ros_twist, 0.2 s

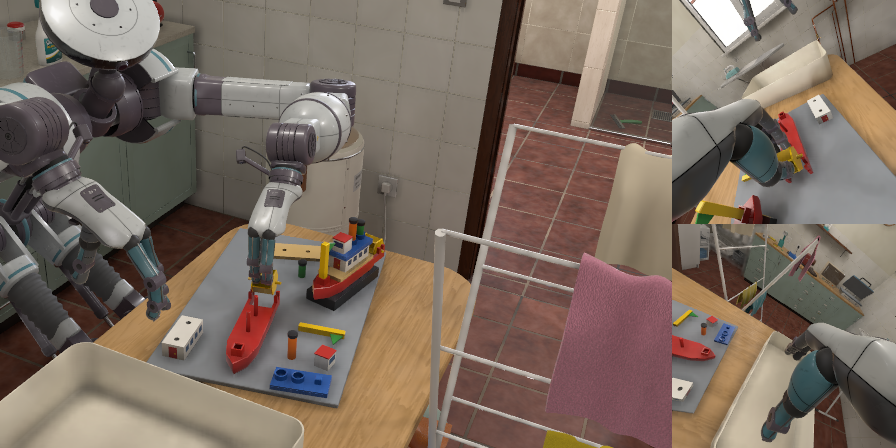R 666 -553 264, 0 0 -100, 100 0 0, 119, tips 21 -14 152, 30 130 154, 6 130 155. L 687 -179 101, 2 -10 -100, -34 94 -10, 20, tips 21 -38 153, 30 -77 155, 6 -80 154. Camera 1316 -1270 891, -36 80 -48, 90 44 7

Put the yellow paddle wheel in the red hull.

right_twist: {linear: {x: 0.000, y: 0.000, z: 0.000}, angular: {x: 0.00, y: 0.00, z: 0.00}}
right_gripper: {position: 0.119}
right_thumb: {thumb_x: 0.000, thumb_y: 0.000, thumb_z: 0.000}
right_index: {index_x: 0.000, index_y: 0.000, index_z: 0.000}
right_middle: {middle_x: 0.000, middle_y: 0.000, middle_z: 0.000}
left_twist: {linear: {x: 0.001, y: -0.002, z: -0.019}, angular: {x: 0.00, y: 0.00, z: -0.02}}
left_gripper: {position: 0.005}
left_thumb: {thumb_x: 0.000, thumb_y: 0.000, thumb_z: 0.000}
left_index: {index_x: 0.000, index_y: 0.000, index_z: 0.000}
left_middle: {middle_x: 0.000, middle_y: 0.000, middle_z: 0.000}
